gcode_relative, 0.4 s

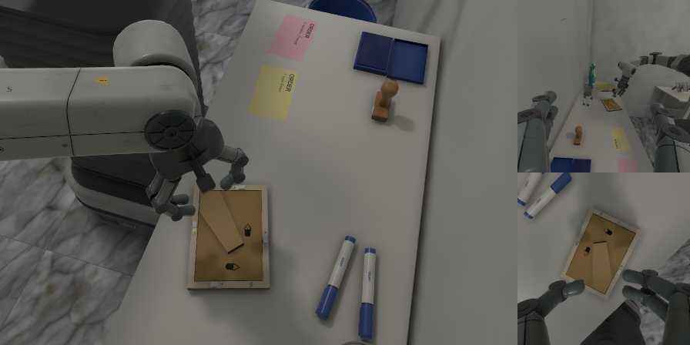R 413 -409 93, 20 -10 -97, -69 -72 -7, 46, tips 0 -32 129, 12 31 131, -12 31 131. L 572 117 327, -5 -100 -7, -100 5 7, 126, tips 0 75 145, 12 -74 147, -12 -74 147. Camera 547 -648 646, -12 48 -87, 96 28 2

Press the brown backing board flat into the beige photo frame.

T1 G91 G1 X-29.4 Y14.5 Z28.7 A-3.6 B-9.0 C0.4 S46.3
T2 G91 G1 X0.0 Y0.4 Z-0.1
